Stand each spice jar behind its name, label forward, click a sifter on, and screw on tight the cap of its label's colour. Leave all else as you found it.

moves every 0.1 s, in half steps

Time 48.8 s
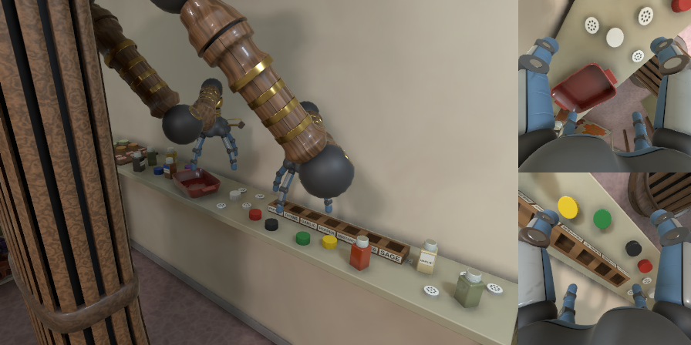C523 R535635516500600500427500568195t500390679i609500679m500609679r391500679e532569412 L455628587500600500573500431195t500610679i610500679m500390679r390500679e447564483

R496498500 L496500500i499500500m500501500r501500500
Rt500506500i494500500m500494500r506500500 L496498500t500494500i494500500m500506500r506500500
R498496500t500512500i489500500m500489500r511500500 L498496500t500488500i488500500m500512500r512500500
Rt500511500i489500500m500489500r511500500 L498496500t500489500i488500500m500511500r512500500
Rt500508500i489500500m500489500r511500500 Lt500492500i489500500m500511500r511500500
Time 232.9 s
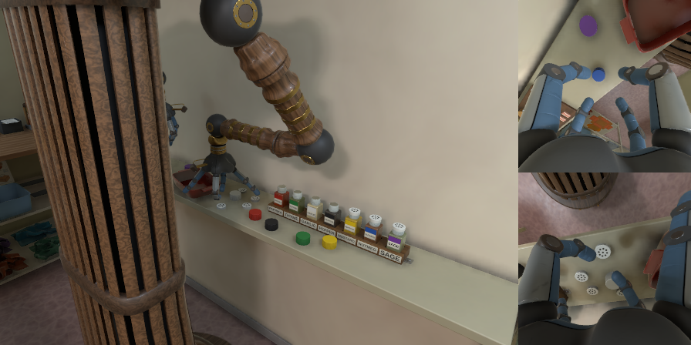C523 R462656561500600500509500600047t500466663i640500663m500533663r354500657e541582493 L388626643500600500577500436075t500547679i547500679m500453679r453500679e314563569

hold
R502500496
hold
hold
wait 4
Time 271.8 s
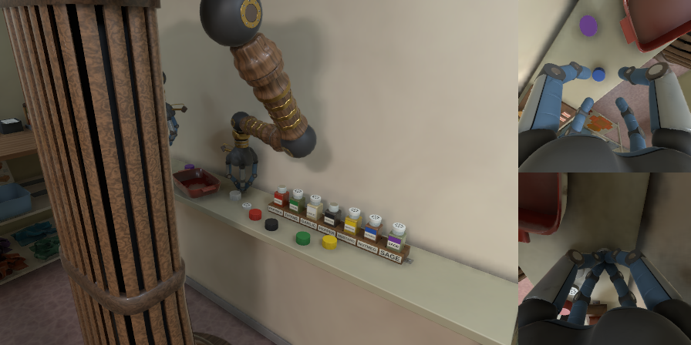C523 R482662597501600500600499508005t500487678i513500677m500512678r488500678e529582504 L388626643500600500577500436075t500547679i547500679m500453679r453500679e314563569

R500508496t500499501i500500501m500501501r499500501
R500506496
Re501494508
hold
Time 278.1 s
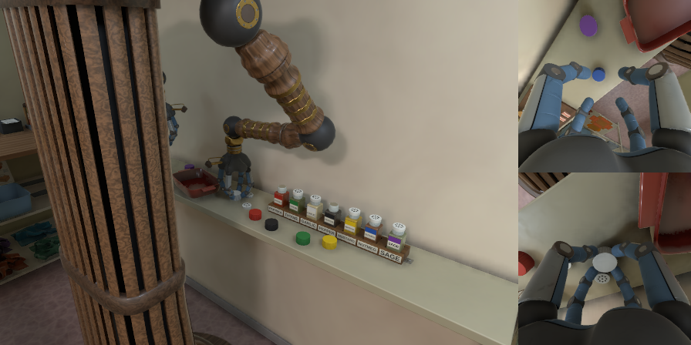C523 R475663581500600501534499594044t500469680i532500680m500533680r467500679e543575502 L388626643500600500577500436075t500547679i547500679m500453679r453500679e314563569

Rt500499499i500500499r505500500
Rt500503499i497500499m500496499r501500500
Rt500509497i489501495m500488495r508500496
Rt500514495i481501492m500481492r516500492
Rt500516492i477500489m500477488r521500489
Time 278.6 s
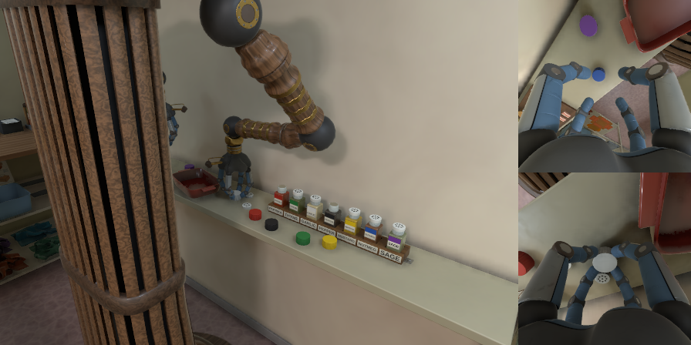C523 R476663581500600501534499594041t500471679i530500679m500531679r469500678e543575502 L388626643500600500577500436075t500547679i547500679m500453679r453500679e314563569

Rt500515493i478500490r520500490
Ri479500490m501477489
R502490496500498500500m501478489e505490509
R505478495500494500500r519500491
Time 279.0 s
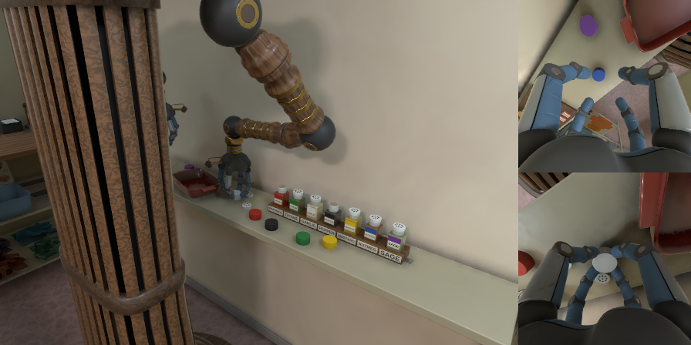C523 R476662581500600501533499594040t500471679i530500679m499531679r470500678e543574502 L388626643500600500577500436075t500547679i547500679m500453679r453500679e314563569

R518454486500482500500
R535430476500464500500
R553414464500446500500e574438491
R564410456498432500500e586422487
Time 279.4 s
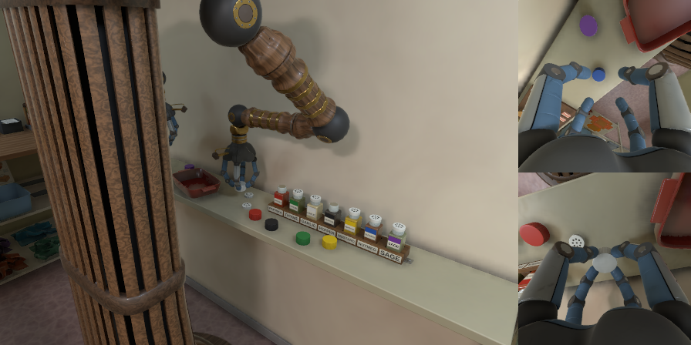C523 R483648576500600501508499600040t500471679i530500679m499531679r470500678e555566500 L388626643500600500577500436075t500547679i547500679m500453679r453500679e314563569

R570414452498424500500e585416480
R573424451498422500500e580416474
R573446451498422500500e572420469
R571470450496422500500e563428463
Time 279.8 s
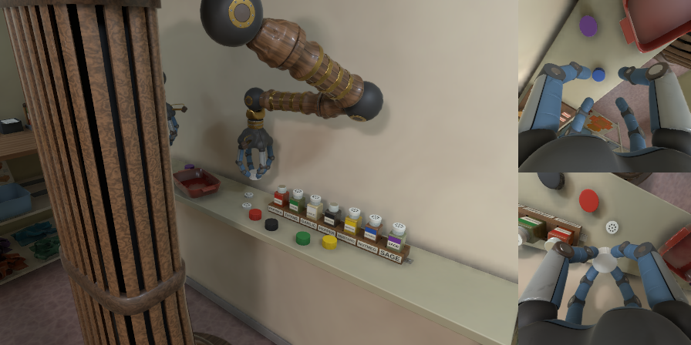C523 R498632566500600502451498587040t500471679i530500679m499531679r470500678e573548493 L388626643500600500577500436075t500547679i547500679m500453679r453500679e314563569

R571486450496422500500e555432460
R573496451498422500500e550434456
R573500451498424500500e546436455
R571498450498424500500e542432457
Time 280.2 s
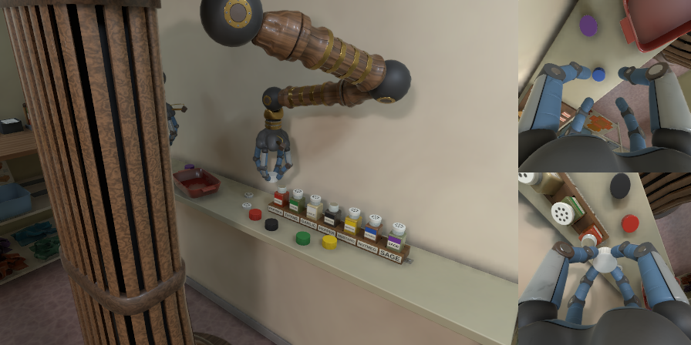C523 R514631555500600501410500544040t500471679i530500679m499531679r470500678e585533482 L388626643500600500577500436075t500547679i547500679m500453679r453500679e314563569

R571498450500424500500e536432456
R571498450500424500500
R571500450498422500500
R571498450498422500500
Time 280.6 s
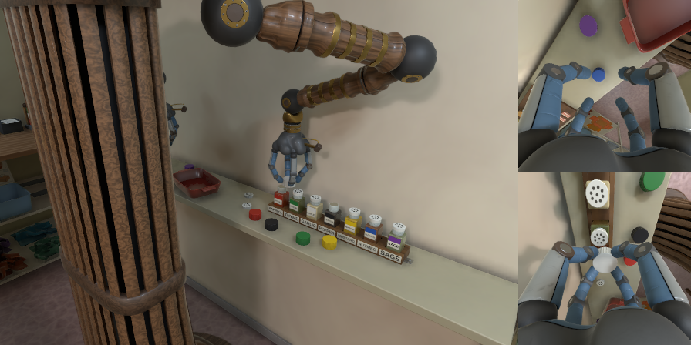C523 R530631544500600500401500485040t500471679i530500679m499531679r470500678e592518472 L388626643500600500577500436075t500547679i547500679m500453679r453500679e314563569

R571498450500424500500
R570498452500426500500
R564498456500432500500i479501490r518501492e512436469
R553498462500440500500
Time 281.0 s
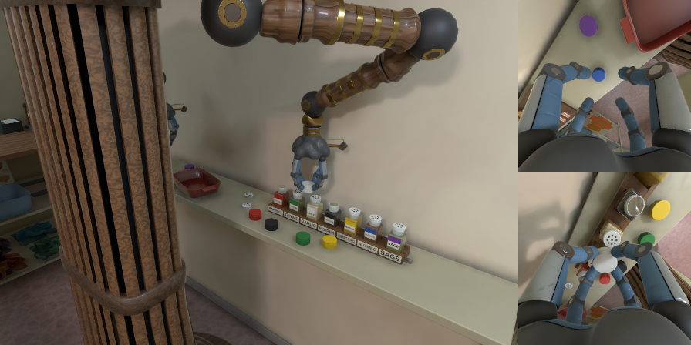C523 R545631534500600500425500434040t500471679i530500679m499531679r470500678e596504462 L388626643500600500577500436075t500547679i547500679m500453679r453500679e314562569

R535500474500460500500
R518500484498480500500
hold
R500498498
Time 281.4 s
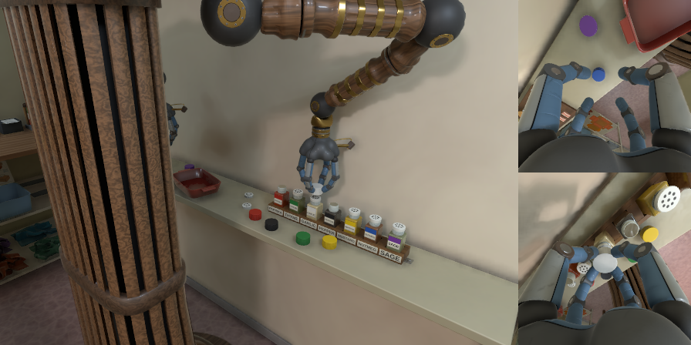C523 R550631531500600499440499420040t500471679i530500679m499531679r470500678e596499460 L388626643500600500577500436075t500547679i547500679m500453679r453500679e314562569

hold
hold
hold
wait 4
R500506498502498500500t499515493i479502490m501478490
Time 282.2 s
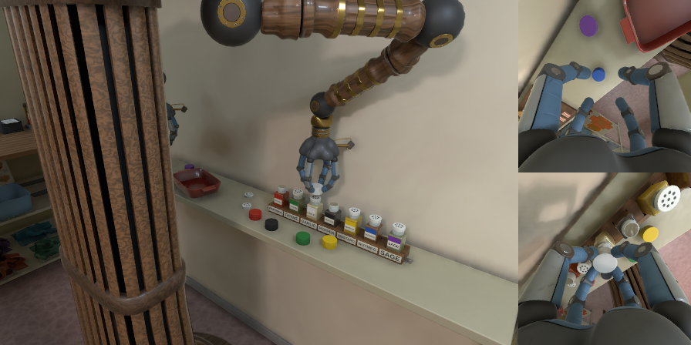C523 R550631531500600499439499421040t500471679i530500679m499531679r470500678e596499460 L388626643500600500577500436075t500547679i547500679m500453679r453500679e314562569

R500512496
R500520496
R502526496
R502528496
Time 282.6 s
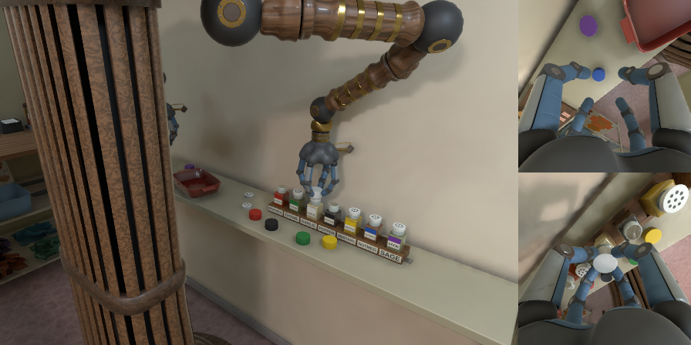C523 R551635531500600500440499420040t500471678i530500679m499531679r470501678e596503460 L388626643500600500577500436075t500547679i547500679m500453679r453500679e314562569

R500528496
R498522498
R500514498500504500500
R500506496500526500500
